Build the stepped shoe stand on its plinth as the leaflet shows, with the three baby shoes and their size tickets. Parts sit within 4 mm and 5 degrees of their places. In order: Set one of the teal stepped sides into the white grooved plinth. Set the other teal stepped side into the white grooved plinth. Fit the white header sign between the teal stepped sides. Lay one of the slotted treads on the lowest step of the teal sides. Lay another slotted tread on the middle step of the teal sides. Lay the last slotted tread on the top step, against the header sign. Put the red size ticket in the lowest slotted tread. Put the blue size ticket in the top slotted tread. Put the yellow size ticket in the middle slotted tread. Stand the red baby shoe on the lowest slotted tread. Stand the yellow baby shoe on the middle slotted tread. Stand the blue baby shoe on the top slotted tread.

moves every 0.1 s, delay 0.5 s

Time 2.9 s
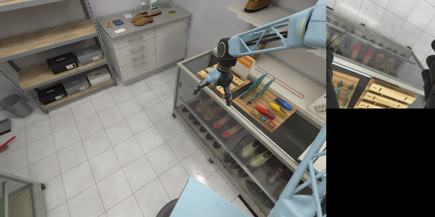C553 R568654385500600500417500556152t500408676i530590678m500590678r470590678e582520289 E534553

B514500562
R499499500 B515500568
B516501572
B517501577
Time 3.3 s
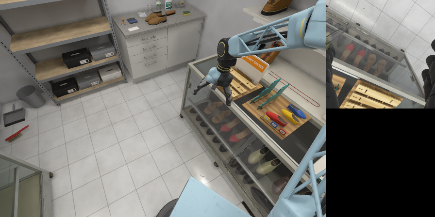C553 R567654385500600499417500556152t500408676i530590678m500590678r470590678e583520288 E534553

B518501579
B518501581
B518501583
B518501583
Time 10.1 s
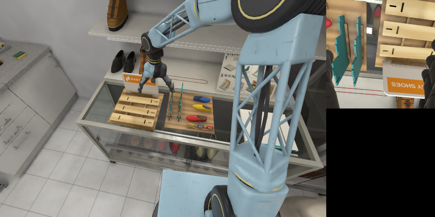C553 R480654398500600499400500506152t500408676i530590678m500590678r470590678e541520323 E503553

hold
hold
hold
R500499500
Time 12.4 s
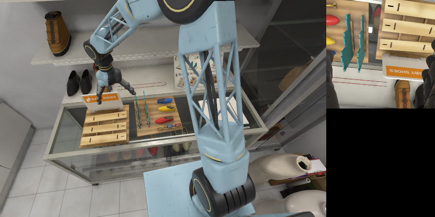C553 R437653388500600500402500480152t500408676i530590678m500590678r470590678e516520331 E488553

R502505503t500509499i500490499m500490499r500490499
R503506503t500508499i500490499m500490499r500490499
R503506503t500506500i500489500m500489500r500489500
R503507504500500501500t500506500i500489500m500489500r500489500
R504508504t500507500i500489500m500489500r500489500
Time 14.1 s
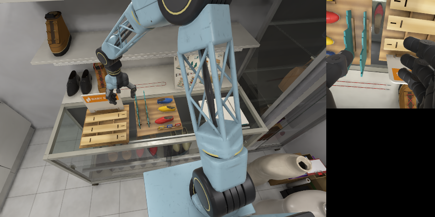C553 R443665394499600499402499480076t500443676i530543678m500543678r470543678e516524338 E488553

R505512506t500512500i500496500m500496500r500496500
R506512506t500512500
R506512506500500501500t500501500i500499500m500499500r500499500
R506512506t500506498i500496499m500496499r500496499
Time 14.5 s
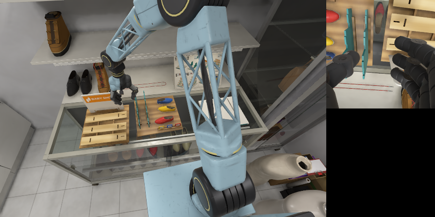C553 R445671396498600499402498481051t500454676i530529678m500529678r470529678e516526341 E488553

R506512506t500502500i500499500m500499500r500499500
R505512506t500505500
R505511506500501501500i500501500m500501500r500501500
R506512506t500501500i500499500m500499500r500499500
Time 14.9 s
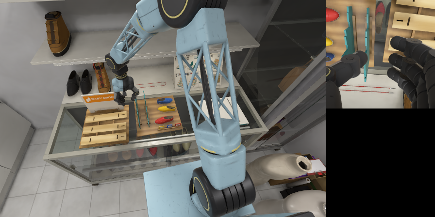C553 R447676398497600499402497481032t500468676i530523678m500523678r470523678e516529345 E488553

R506512506t500508498i500496499m500496499r500496499
R505512506t500501500i500501500m500501500r500501500
R504511506500500501500t500501500
R505510505t500499501
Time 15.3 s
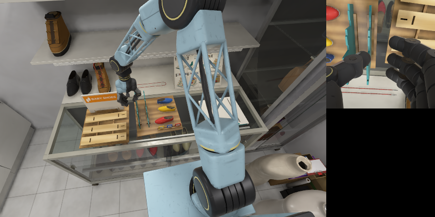C553 R449681401497600499402496481027t500471676i530521678m500521678r470521678e517531348 E488553

R505509505
R504509504
R503508504
R503507504
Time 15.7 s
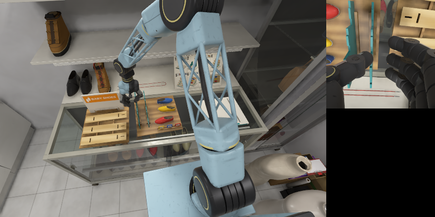C553 R451686403496600499402496482020t500476675i530520677m500520677r470520677e517534352 E488553

R503507503
R503506503
R503505503501500501500
R503504503
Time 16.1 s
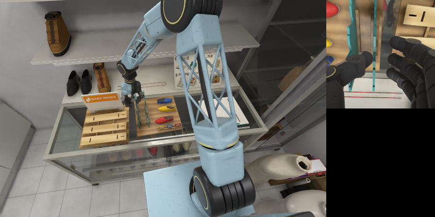C553 R453690406495600498402495482024t500475676i530522678m500522678r470522678e518537355 E488553

R502503502
R501503501
R501503501
hold
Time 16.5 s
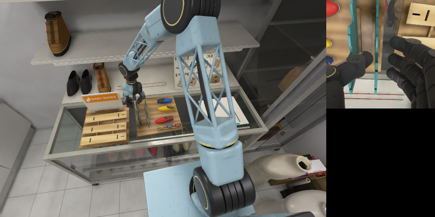C553 R454694407495600498402495482024t500475676i530522678m500522678r470522678e518539356 E488553

hold
hold
R500509500499500500500
R500521500
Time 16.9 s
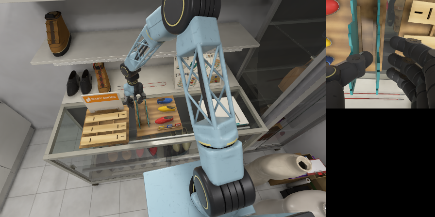C553 R455695408494600499402494482024t500475676i530522678m500522678r470522678e518539357 E488553

R500533500
R500537500499499501500
R500535499
R501529500
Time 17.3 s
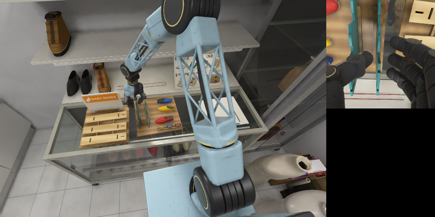C553 R455696408494600499402494482024t500475676i530522678m500522678r470522678e518540357 E488553

R500523499
R499517499
R500510500
hold
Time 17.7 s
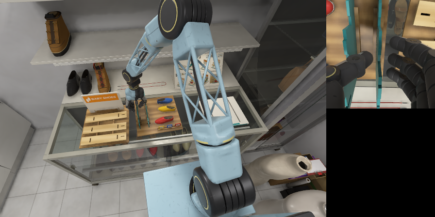C553 R455707408494600497402493482024t500475676i530522678m500522678r470522678e515547364 E488553

hold
hold
Rt500502500i500499500m500499500r500499500
Rt500505500i500496500m500496500r500496500
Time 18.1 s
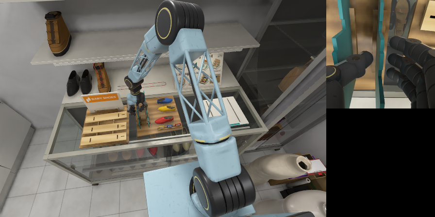C553 R455718408493600497402493481024t500475676i530522678m500522678r470522678e513554368 E488553

hold
Rt500505500i500496500m500496500r500496500
Rt500505500i500496500m500496500r500496500
Rt500505500i500496500m500496500r500496500
Rt500505500i500496500m500496500r500496500
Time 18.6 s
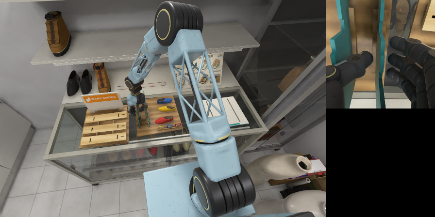C553 R455719408493600497402493481024t500475676i530522678m500522678r470522678e512554368 E488553

Rt500505500i500495500m500495500r500495500
Rt500505500
Rt500505500i500495500m500495500r500495500
Rt500499500i500499500m500499500r500495500
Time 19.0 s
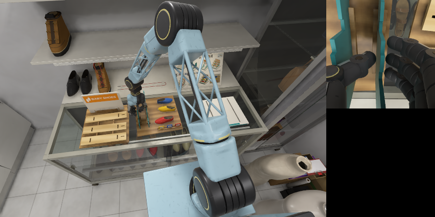C553 R455719408493600497402493481014t500481676i530518678m500518678r470518678e512554368 E488553

Rt500505498i500498499m500498499r500498499
Rt500515493i500493497m500493497r500494497
Rt500524487i500489495m500489495r500490495
Rt500525486i500487494m500488494r500488494
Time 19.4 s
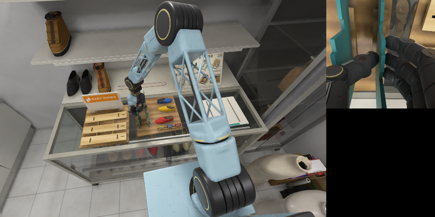C553 R455719408493600497402493481004t500486676i530513678m500513678r470513678e512554368 E488553

Rt500524487m500487494r500487494
R500498500m500487495
R500492500
R500485500
R501478500
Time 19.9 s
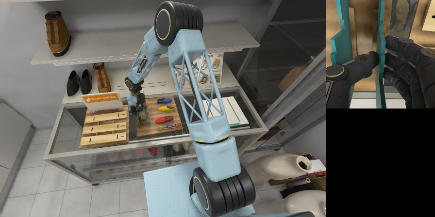C553 R455719408493600497402493481001t500488676i530512678m500512678r470512678e512554368 E488553

R501475499
R500477500
R500483500
R500491500
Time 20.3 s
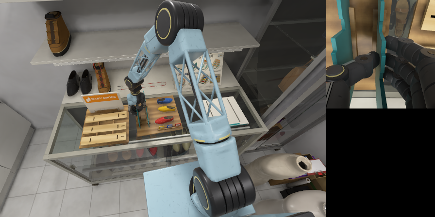C553 R455717408493600497402493481000t500488675i530512677m500511678r470511678e513553368 E488553

hold
R500500500
hold
R500498500
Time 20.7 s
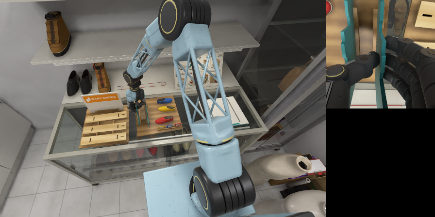C553 R455708408493600497402493481000t500488675i530512677m500511678r470511678e515548364 E488553

R501489500
R501477500
R501463500
R502452500
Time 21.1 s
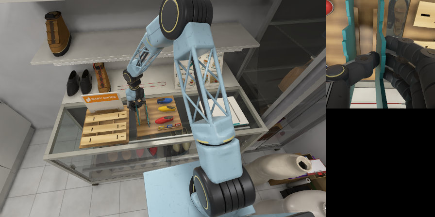C553 R455706408493600497402493481000t500488675i530512677m500511678r470511678e516546363 E488553

R505446500
R509444500499500500500
R521449501
R534459503499501500500
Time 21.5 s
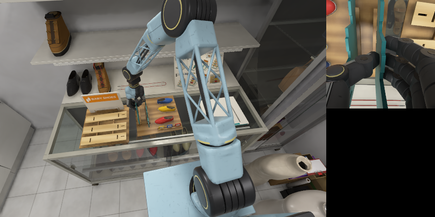C553 R455700408493600497402493481000t500488675i530512677m500511678r470511678e518544361 E488553

R547476503
R555492504
R557504505499500500500
R557510505
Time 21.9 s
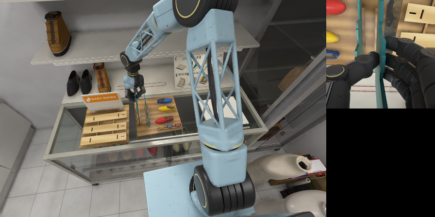C553 R458678408493600497402493481000t500488675i530512677m500511678r470511678e525532352 E488553

R557512504
R557512504
R557513503499501500500
R556514504
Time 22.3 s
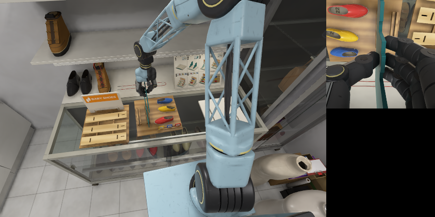C553 R478669409493600497402492482000t500488675i530512677m500511678r470511678e537524343 E488553

R556514504
R557513504
R557513504
R556513504
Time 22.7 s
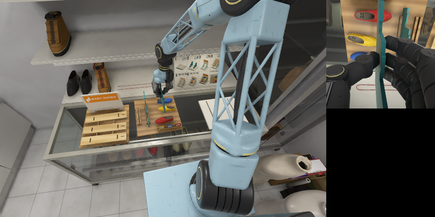C553 R502674411492600496402492482000t500488675i530512677m500511678r470511678e548523342 E488553

R556513504499501499500
R556513504
R556513504
R557513504500500500500
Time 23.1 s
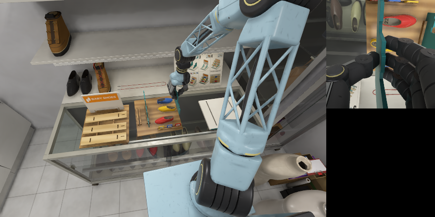C553 R526680412492600495402491483000t500488675i530512677m500511678r470511678e560525343 E488553

R557513504
R556512504
R556512504500501500500
R556512503
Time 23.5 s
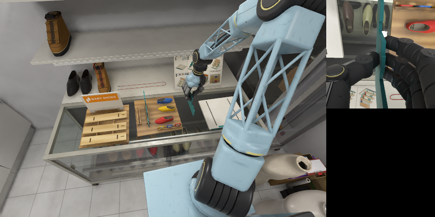C553 R549686414492600494402491484000t500488675i530512677m500511678r470511678e572528344 E488553

R557512504
R557512504
R556511504
R556511504
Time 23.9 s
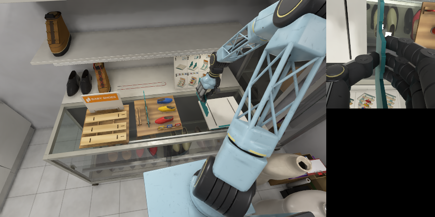C553 R573692415491599494402491484000t500488675i530512677m500511678r470511678e585534344 E488553

R557510504499501500500
R557510504
R556508504
R553507503
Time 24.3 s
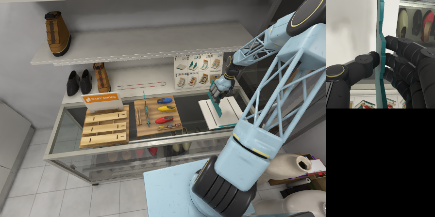C553 R597697417491599494402490485000t500488675i530512677m500511678r470511678e598540344 E488553

R544509502t500523488m500487494r500487494
R532513502
R518516502
R507516501
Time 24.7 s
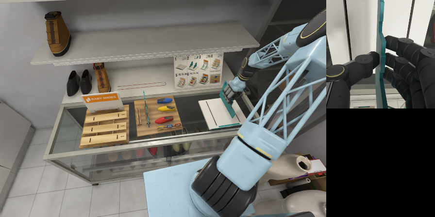C553 R621701418490599492402489486000t500488675i530512677m500511678r470511678e610549343 E488553

R500510500
R499503500
hold
hold
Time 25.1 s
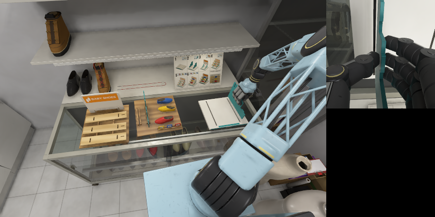C553 R638706419490599492402489486000t500488675i530512677m500511677r470511677e619557342 E488553

hold
R499501499
R498502498500499500500
R498502498
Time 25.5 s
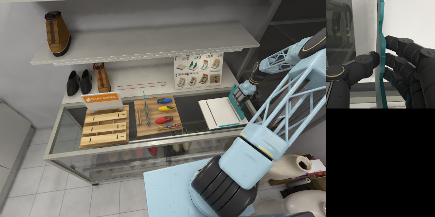C553 R639710419491599492402490485000t500488675i530512677m500511677r470511677e620560344 E488553

hold
hold
hold
R500502499
R500505499
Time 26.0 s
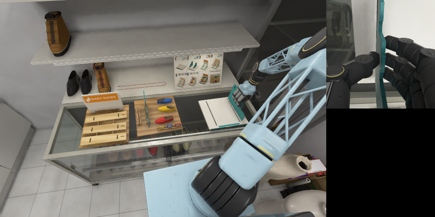C553 R638710418491599492402490485000t500488675i530512677m500511677r470511677e620560344 E488553

R500507499
R500507500
R500506500
R500505501
R499504504
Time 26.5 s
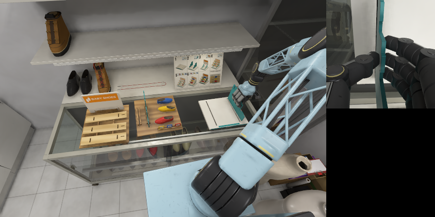C553 R638711418491599492402490485000t500488675i530512677m500511677r470511677e620560344 E488553

R499502506
R499502503501500500500
R500503499503500500500
R501505497504500500500
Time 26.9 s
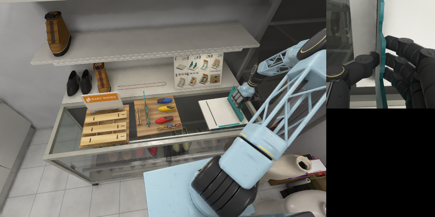C553 R638714418491599492402490485000t500488675i530512677m500511677r470511677e621562345 E488553

R501505496504500501500
R500505497
R500504498
R500503499
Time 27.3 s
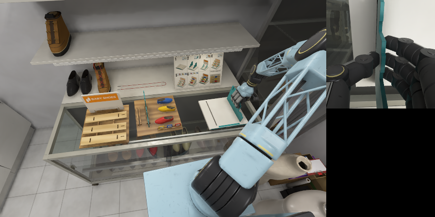C553 R638716420491599493402490484000t500488675i530512677m500511677r470511677e621564346 E488553

hold
hold
hold
Rt500517492i500490496m500490496r500490496
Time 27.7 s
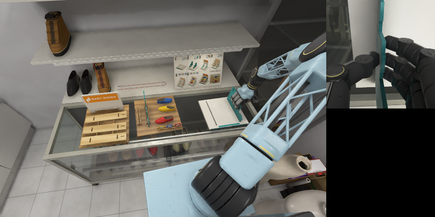C553 R638718419490599497402490484000t500488675i530512677m500511677r470511677e623564344 E488553

Rt500506498i500497499m500497499r500496499
Rt500499500i500501500m500501500r500501500
hold
Ri500501500m500501500
Rt500500499r500501500
Rt500497500i500503500m500503500r500503500
Rt500492500i500507500m500507500r500507500
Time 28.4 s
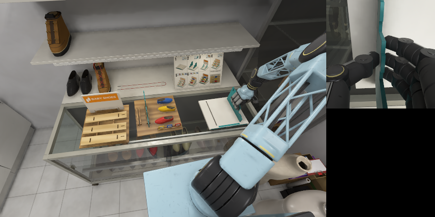C553 R638718418490599497402490484001t500487676i530512678m500512678r470512678e623564344 E488553

Rt500488500i500510500m500510500r500509500
Rt500491500i500507500m500507500r500507500
Rt500495500
hold
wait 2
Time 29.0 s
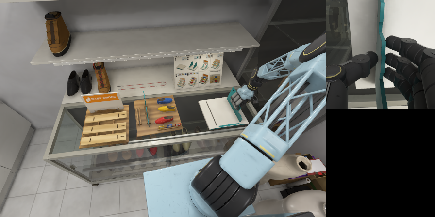C553 R638719418490599497402490484012t500482676i530517678m500517678r470517678e623564344 E488553

hold
hold
hold
hold
